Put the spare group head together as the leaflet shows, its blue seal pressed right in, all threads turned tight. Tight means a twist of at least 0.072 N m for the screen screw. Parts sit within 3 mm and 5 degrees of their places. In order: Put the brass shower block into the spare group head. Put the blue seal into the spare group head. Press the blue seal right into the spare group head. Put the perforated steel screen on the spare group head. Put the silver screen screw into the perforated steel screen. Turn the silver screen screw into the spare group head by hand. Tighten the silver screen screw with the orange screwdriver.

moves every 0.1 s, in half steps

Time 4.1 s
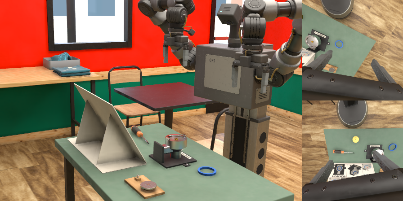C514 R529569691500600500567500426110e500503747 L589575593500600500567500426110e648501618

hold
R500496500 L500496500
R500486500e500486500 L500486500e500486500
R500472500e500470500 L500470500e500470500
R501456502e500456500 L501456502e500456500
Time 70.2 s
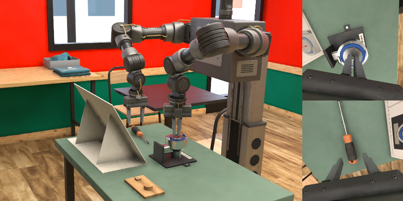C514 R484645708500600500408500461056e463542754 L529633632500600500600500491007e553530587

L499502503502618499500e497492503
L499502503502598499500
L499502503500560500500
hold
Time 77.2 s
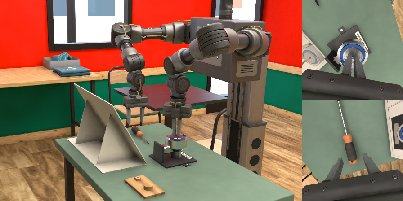C514 R484645708500600500408500461056e463543754 L529633632500600500594500465007e553530587

L498500501500588500500
L498500501500548500500
hold
hold
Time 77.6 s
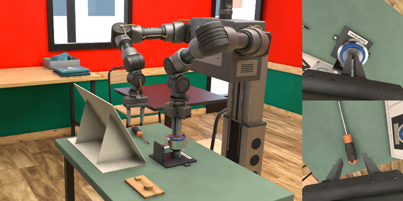C514 R484645708500600500408500461056e463543754 L529633632500600500572500431007e553529588

hold
L500500500500500500514
L500500500500500500511
hold
hold
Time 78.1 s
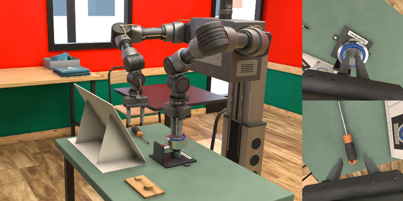C514 R484645708500600500408500461056e463543754 L528633632500600500572500431018e553529588

L500500500500482500500
L500500500500448500500
L500500500500412500500
L501500502500386500500e500504500
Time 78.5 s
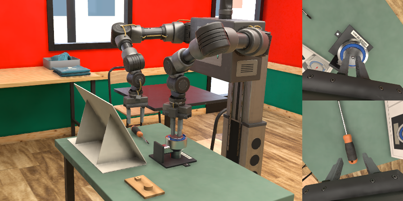C514 R484645708500600500408500461056e463543754 L528633632500600500590500455018e553531587

L501500502500372500500
L500500500500368500500
L500500500500368500500
L500500500500368500500e503506497
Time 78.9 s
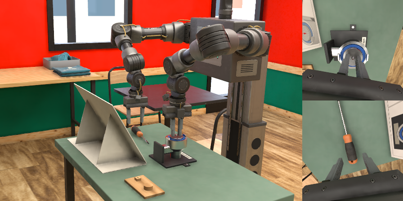C514 R484645708500600500408500461056e463543754 L528633632500600500592500540018e554532586

L500500500500366500500
L500500500498368501500
L500500500498368501500
L500498500500366500500e502506499
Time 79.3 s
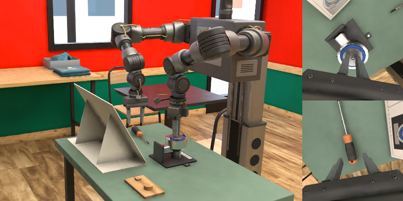C514 R484645708500600500408500461056e463543754 L528633632500600500526500597018e554534586

L502500499500366500500
L500500500500366500500
L501500502500366500500e503510497
L500500500500366500500
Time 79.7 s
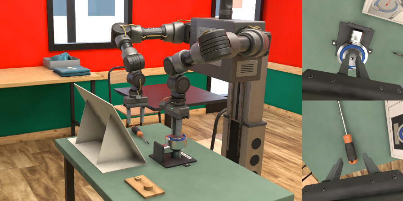C514 R484645708500600500408500461056e463543754 L528633632500600500440500580018e555536585

L500500500500368500500
L500500500500368500500e502506499
L500500500500368500500
L501500502500368500500
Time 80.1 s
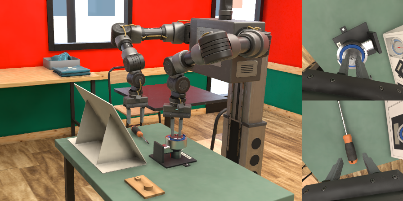C514 R484645708500600500408500461056e462543754 L528633632500600500400500503018e555537585

L501498502500366500500
Re500500500 L500500500500368500500e500504500
L502500499500366500500
L500500500500368500500
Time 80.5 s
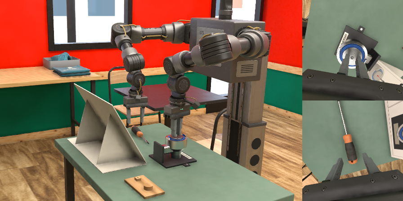C514 R484645708500600500408500461056e462543754 L528633632499600500435500424018e556538584

L501500502500372500500
L500500500500384500500e501502497
L500500500500412500482
L500500500500452500500
